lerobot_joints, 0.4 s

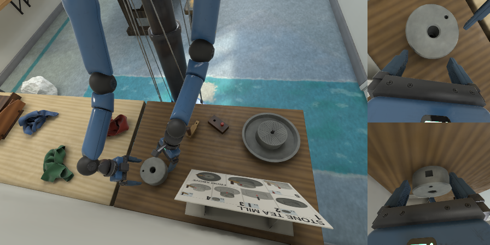R joints 24 24 52 30 -87 -112, 532 -292 59, 6 52 -85, -99 11 0, 94. L joints -35 22 55 20 -52 140, 511 -160 59, 21 -47 -86, -92 -40 0, 94. Torso joints 816. Base. Camera 775 -1 830, -49 -3 -87, 21 96 -16
{"right_j1.pos": 23.6, "right_j2.pos": 23.7, "right_j3.pos": 52.3, "right_j4.pos": 29.8, "right_j5.pos": -86.7, "right_j6.pos": -112.0, "right_grip.pos": 100, "left_j1.pos": -35.1, "left_j2.pos": 21.9, "left_j3.pos": 55.4, "left_j4.pos": 20.0, "left_j5.pos": -51.8, "left_j6.pos": 140.0, "left_grip.pos": 100, "t1.pos": 815.6, "forward.pos": 0.0, "left.pos": 0.0, "turn_left.pos": 0.0}

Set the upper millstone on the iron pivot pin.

{"right_j1.pos": 22.6, "right_j2.pos": 24.9, "right_j3.pos": 46.5, "right_j4.pos": 30.2, "right_j5.pos": -81.9, "right_j6.pos": -113.5, "right_grip.pos": 100, "left_j1.pos": -35.6, "left_j2.pos": 25.5, "left_j3.pos": 45.7, "left_j4.pos": 21.5, "left_j5.pos": -45.9, "left_j6.pos": 137.9, "left_grip.pos": 100, "t1.pos": 815.7, "forward.pos": 0.0, "left.pos": 0.3, "turn_left.pos": 0.0}
